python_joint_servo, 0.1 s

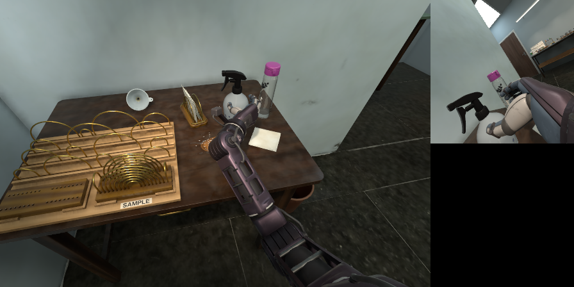R joints 28 8 -20 96 -56 -65 132, 642 -204 881, 99 -2 -16, 2 -98 21, 57, tips 12 6 105, 18 74 106, 4 76 105, -11 75 103, -23 77 91. Torso joints 522. Base. Head -12 46. Camera 130 -18 1245, 68 -14 -72, -20 -98 0
arm.servo_j([0.496, 0.141, -0.345, 1.672, -0.970, -1.133, 2.297])
arm.gripper.move(0.057)
arm.move_thumb(0.012, 0.006, 0.105)
arm.move_index(0.018, 0.074, 0.106)
arm.move_middle(0.004, 0.076, 0.105)
arm.move_ring(-0.011, 0.075, 0.103)
arm.move_little(-0.023, 0.077, 0.091)
torso.move(0.522)
base.move(0.000, 0.000, 0.000)
head.move(-0.203, 0.797)

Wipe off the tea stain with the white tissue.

arm.servo_j([0.465, 0.251, -0.356, 1.754, -0.799, -1.082, 2.144])
arm.gripper.move(0.043)
arm.move_thumb(0.013, 0.020, 0.104)
arm.move_index(0.018, 0.067, 0.106)
arm.move_middle(0.004, 0.071, 0.105)
arm.move_ring(-0.011, 0.074, 0.103)
arm.move_little(-0.023, 0.076, 0.091)
head.move(-0.201, 0.796)
